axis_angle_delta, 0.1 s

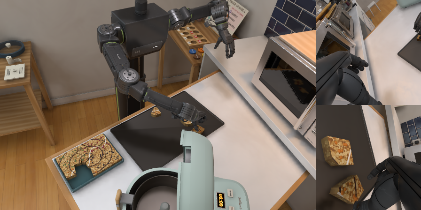R 604 35 52, 35 21 -91, -51 86 0, 32, tips 13 9 104, 12 70 105, 6 37 63, -8 34 55, -18 33 50. L 401 300 296, 0 -1 -100, -100 0 0, 81, tips 13 10 103, 18 -89 104, 3 -90 105, -11 -90 102, -24 -88 86. Base. Camera 1141 -608 991, -58 40 -71, 53 85 5

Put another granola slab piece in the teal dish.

right position: -0.1 0.0 -1.6; gripper: 3.7; thumb: 0.0 -0.4 0.0; index: 0.1 0.3 0.0; middle: 0.0 0.0 0.0; ring: 0.0 0.0 0.0; little: 0.0 0.0 0.0
left position: 0.0 0.0 0.0
base: 0.0 0.0 0.0
